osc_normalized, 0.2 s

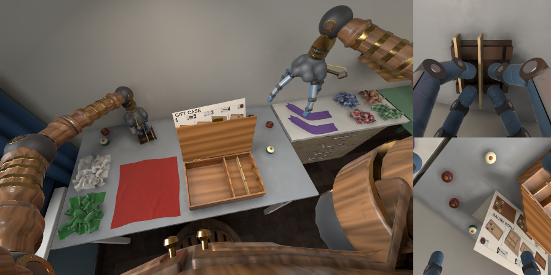R 584 -503 414, 0 0 -100, 0 100 0, 195, tips 0 -110 179, 109 0 179, 0 109 179, -109 0 179. L 790 260 85, 0 0 -100, -87 49 0, 30, tips 0 25 179, 25 0 179, 0 -24 178, -24 0 179. Base. Camera 108 -16 910, 55 -11 -83, -19 -98 0

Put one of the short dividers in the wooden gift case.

[0.000, 0.000, 0.000, 0.000, 0.000, 0.000, -1.00, 0.000, 0.000, 0.000, 0.000, 0.000, 0.000, 0.000, 0.000, 0.000, 0.000, 0.000, 0.000, 0.000, -0.006, -0.041, 0.000, 0.000, 0.000, 0.69, 0.000, 0.000, 0.000, 0.000, 0.000, 0.000, 0.000, 0.000, 0.000, 0.000, 0.000, 0.000, 0.000, 0.000, 0.000]
